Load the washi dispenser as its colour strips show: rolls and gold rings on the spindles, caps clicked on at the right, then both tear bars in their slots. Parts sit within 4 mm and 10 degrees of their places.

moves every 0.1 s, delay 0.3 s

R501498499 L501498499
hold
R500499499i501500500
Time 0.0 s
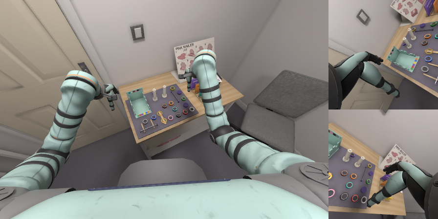C555 R533601361500600500495500600081t513490603i518589604m503590605e561606290 L443600332500600500505500400081t513510603i518411604m503410605e402603271

Rm501500500
Ri502500500m502500500
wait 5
B501501505
B503503517
B506506533
B509509547
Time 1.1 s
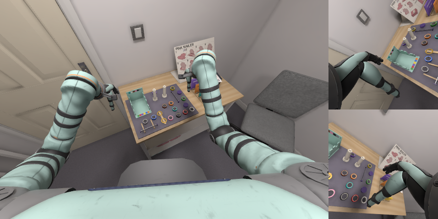C555 R533601361500600500495500600081t513490603i520589604m505590605e561606290 L443600332500600500505500400081t513510603i518411604m503410605e403603271

L497500500 B512512558
B513513565
R498498499 B512513566
B512512562
B511511555
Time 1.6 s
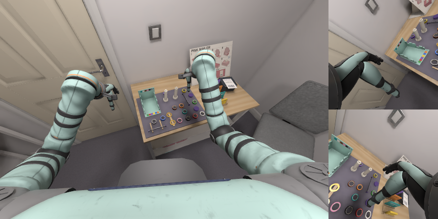C555 R532601362500600500495500600081t513490603i520589604m505590605e560605291 L443600333500600500505500400081t513510603i518411604m503410605e402603271

B508509544
B505506529
B502502512
hold
hold
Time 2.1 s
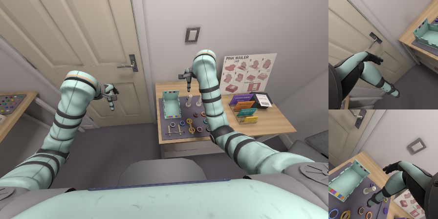C555 R533601361501600500495500600081t513490603i520589604m505590605e561606290 L444600332500600500505500400081t513510603i518411604m503410605e403603270

R512503498501503502500t500504501i500492501m500495500e513501498 L501494499501503499500 B500500500
R521508498501506503500t500510501i500487501m500489500e527504493 L497490500501507497500
R532513496502509505500t500511501i500487500m500488500e531509485 L496485501502510495500
R541517495502512507500t500513500i500489500m500488500e529513478 L496481502503512494500
R547519494502513508500t500511500i500495500m500489500 L497480501503514493500
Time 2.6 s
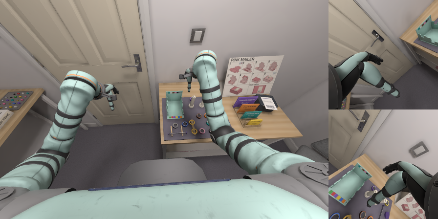C555 R534601361499600501497499600081t513490604i520587605m505589605e562606290 L443599332501600500503500400081t513510603i518411604m503410605e402603270

R549519494503513508500t500504500i500496500m500495500 L497480500503514493500
R548519494503514507500t500501500i500499500m500499500 L497482500503512495500
R547519494503514507500t500509500i500495500m500497500 L498486501502509496500
R547519494503513507500t500501500i500499500m500498500 L498490501501507496500
R547519494503513507500t500507500i500496500m500495500 L498493500501505498500
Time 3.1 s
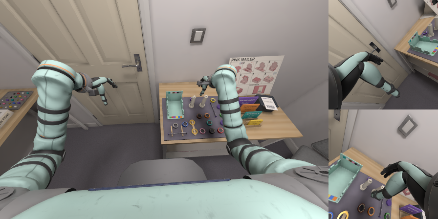C555 R556611359487599506519496598052t513507605i520571605m505571605e579612277 L441590333513599503480506402081t513510603i518411604m503410605e400601270

R547519495503514508500t500498500i500501500m501500500 L499496499501502499500
R546519494503514508500m500501500
R546519494503514507500
R546519494503513507500
R541517494502512506500
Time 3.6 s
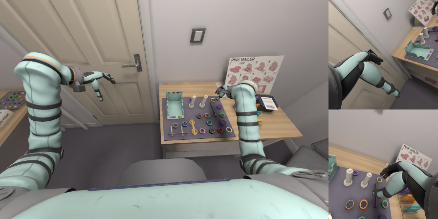C555 R582622357475595517544496590044t513512605i520568605m505568605e588616263 L441585334519598504469510406081t513510603i518411604m503410605e399600271

R534514495502510505500
R524510496502507504500
R514506498501505502500
R506503499
R501500499
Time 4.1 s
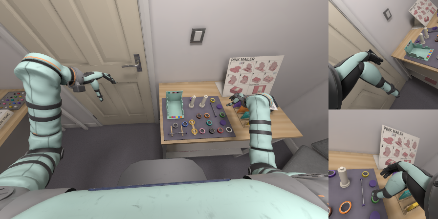C555 R605633354468591528564499577048t513509605i520569605m505570605e592616255 L441585334519598504469510405081t513510603i518411604m503410605e399600271

hold
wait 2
R499498499 L500498499
R499497498 L500497498
hold
R499498499 L499498498
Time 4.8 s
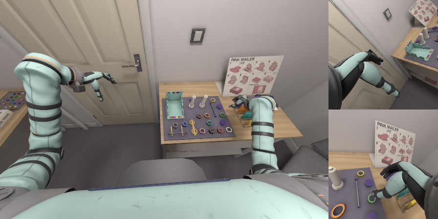C555 R609635354468590530567500574048t513509605i520569605m505570605e593616254 L441585334519598504469510405081t513510603i518411604m503410605e399600271

hold
hold
L500500499
R500503499e502504500 L500504499e476487493
R500512499e502512500 L500512499e452473487
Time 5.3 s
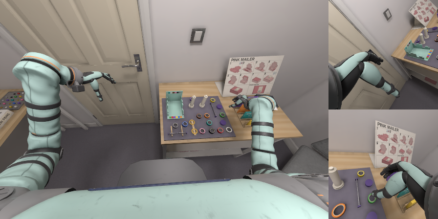C555 R609635354468590530567500574048t513509605i520569605m505570605e593616254 L440585334519598504469510405081t513510603i518411604m503410605e398600271

R500520499e502520500 L499520499e451471486
R499523499e501523500 L499524499e460474488
R500523499e501523500 L499523499e470478491
R501521499e502522500 L500520499e478481494
R501517499e503521500 L501517499e483481496
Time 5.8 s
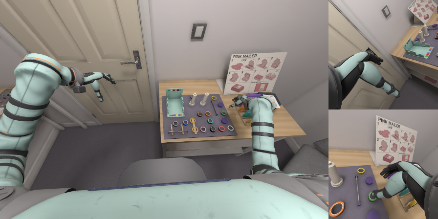C556 R609636353468590530567500574048t513509605i520569605m505570605e594615252 L441586333518598504469509405081t513510603i518411604m503410605e383585265

R500511499e504519501 L500510499e486480498
Re504511501 Le491478498
L500498498
R500497499
L500499498
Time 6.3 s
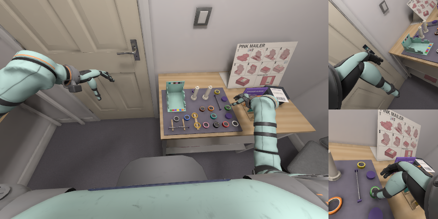C558 R609634349468590529567500574048t513509605i520569605m505570605e595614248 L441584329518598504469509405081t513510603i518411604m503410605e371561258

hold
R500501500
R500507501
R501515501
R501520501
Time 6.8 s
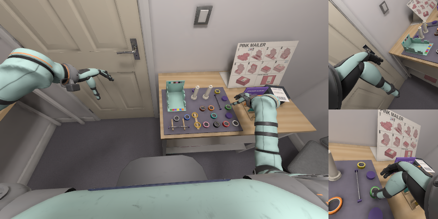C558 R609633349468590530567500574048t513509605i520569605m505570605e596615248 L441583329519598504469510405081t513510603i518411604m503410605e370558258

R500522501
R500517500
R500511499
R500505499
hold
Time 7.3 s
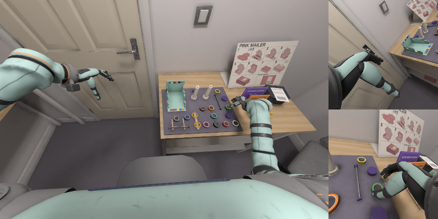C558 R610643350467590530567500574048t513509605i520569605m505570605e594616248 L441583329519598504469510405081t513510603i518411604m503410605e370558258

hold
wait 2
Re508496498
R501498500e523488495
Re533481494
Re534478495
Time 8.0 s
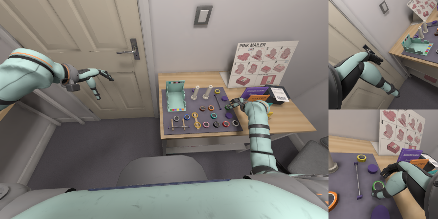C558 R610645350468590530567500574048t513509605i520569605m505570605e593616247 L441583329519598504469510405081t513510603i518411604m503410605e370558258

Re533476498
Re527477500
hold
hold
hold
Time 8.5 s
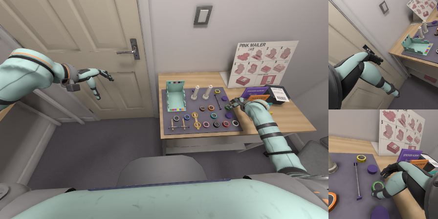C558 R610645350468590530567500574048t513509605i520569605m505570605e609606245 L441583329519598504469510405081t513510603i518411604m503410605e370558258

hold
R500506499
R500513499
R500513499
R499509499
R499504499500501500500
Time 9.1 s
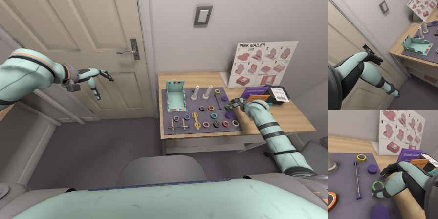C558 R610646350467590530567500574048t513509605i520569605m505570605e612604245 L441584329519598504469510405081t513510603i518411604m503410605e370558258

hold
hold
R500499500t500502500i500497500m500497500
Rt500508500i500492500m500492500
Rt500502500i500497500m500496500
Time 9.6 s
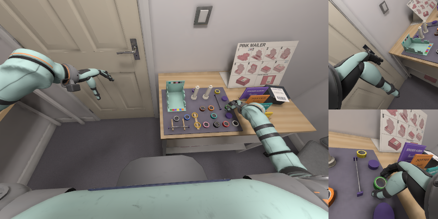C558 R609651350468590530568500574048t513509605i520569605m505570605e610605246 L441584329519598504469510405081t513510603i518411604m503410605e370558258

Rt500505499i500498499m500498499
R500498499t500501500i500498500m500498500
R500497499t500504500i500495500m500495500
Rt500504500
R500496499t500505500i500496500m500495500
R497490500t500503500i500499500m500499500
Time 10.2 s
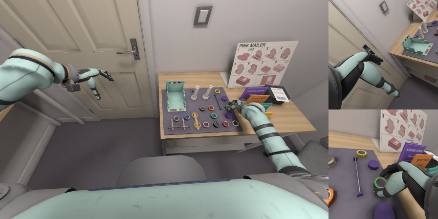C558 R609651350468590530568500574037t513515604i520564605m505564605e610605246 L441584329519598504469510405081t513510603i518411604m503410605e370558258

R492484501t500508499i500498500m500497499e504497502
R481477503t501511498i500497499m500496498e500499505
R469473506m500495498
R461472509t500512498i499494499m500492498
R456473511t500510498m500493498
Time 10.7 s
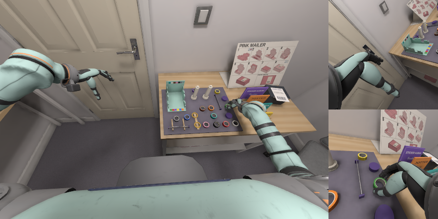C558 R608647351468590530568500573032t513516605i520560605m505562606e611604246 L441584329519598504469510405081t513510603i518411604m503410605e370558258

R454473512t500509498i499496499
R454473511500499500500t500509498m500492498
R455473511t500511498
R456474512e477503529
R461477512
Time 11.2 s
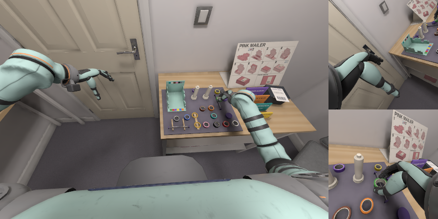C558 R587633356468590530568500573028t513518604i520556605m505562605e603609255 L441584329519598504469509405081t513510603i518411604m503410605e370558258

R468482512t500510498i500499500m500491497
R478489512
R487494510
R494497505
hold
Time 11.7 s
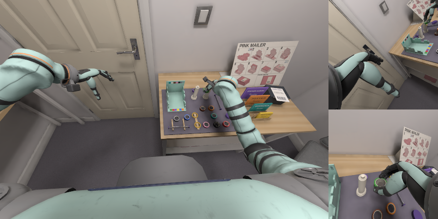C558 R564621363468590530568500574028t513519604i520557604m505562606e591610269 L441584329519598504469510405081t513510603i518411604m503410605e370558258

hold
hold
hold
hold
hold
R501499499
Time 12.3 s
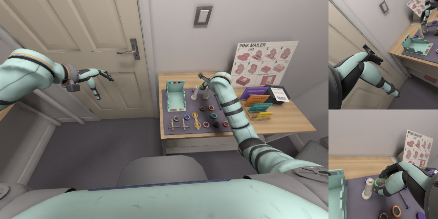C558 R561620366468590530567500574028t513519604i520556604m505562606e588610273 L441584329519598504469510405081t513510603i518411604m503410605e370558258

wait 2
R498499502504500501500t499510498
R495499505509500503500
R492500507512500504500
R491501508513500504500
R493503506510500503500
R496506503506500502500
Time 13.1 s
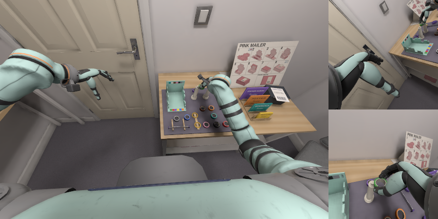C558 R559620368465586537568495574028t513519604i520556604m505562606e588610272 L441584329519598504469510405081t513510603i518411604m503410605e370558258

R498507501503500501500
R500508500
R501515499e503500497
R501523499
R501529499
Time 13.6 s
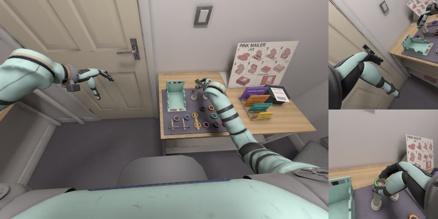C558 R556623372462579548568488573028t513519604i520556604m505562606e588612269 L441584329519598504469510405081t513510603i518411604m503410605e370558258

R501533499
R500531499
R500526499
R501520499
R501513498e500500500
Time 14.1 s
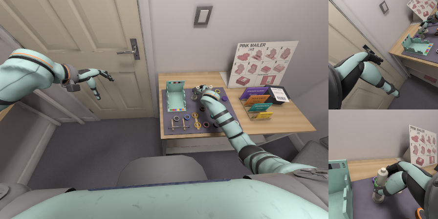C558 R556638372462579548568488573028t513519604i520557604m505562606e587613266 L441584329519598504469510405081t513510603i518411604m503410605e370558258

R501506498
R501501499
hold
hold
R500498500t499507499i500500501m500493498
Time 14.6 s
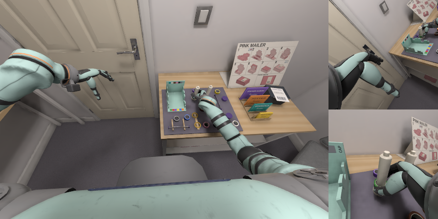C558 R556647372462579548568488573028t513519604i520557604m505562605e586614265 L441584329519598504469510405081t513510603i518411604m503410605e370558258

R500497500t500502499i500500501m500497499
Rt500499500i500501500m500501500
R501496499t500499500m500501500
R501491499t500499500i500503499m500502500
R501487498t500498500i500503500m500502500
R504488493t500494500i500507500m500506500
R510491487t500492500i500509501m500507500
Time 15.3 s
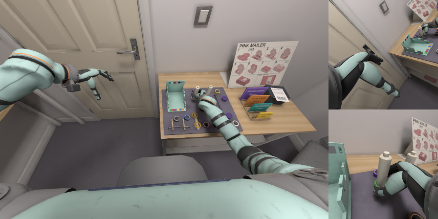C558 R556646372462579548568488573031t513517605i520557605m505563606e586614265 L441584329519598504469510405081t513510603i518411604m503410605e370558258

R518494476498499499500t500494500i500508501m500504500
R527496466497499498500e528496472
R531497461496499498500
R533498459494498497500i500501500
R534499458492497496500
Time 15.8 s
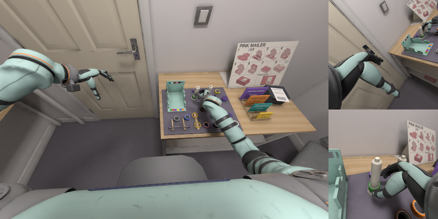C558 R560641366462580547567489573046t513510605i520567605m505570606e591614259 L441584329519598504469510405081t513510603i518411604m503410605e370558257

R534499459491497496500e533480470
R533498459491498496500e533475471
R533498459491498495500
R532499460492497495500
R530500463494498497500
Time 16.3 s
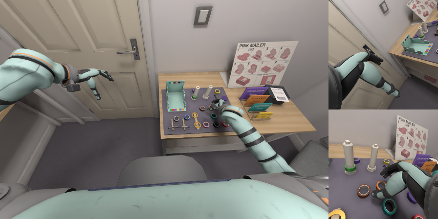C558 R578641343466587536564494577048t513509605i520569606m505570606e608607241 L441584329519598504469510405081t513510603i518411604m503410605e370558258

R524502471496499498500
R517504480
R509507490
R503509496499500500500
R500506498
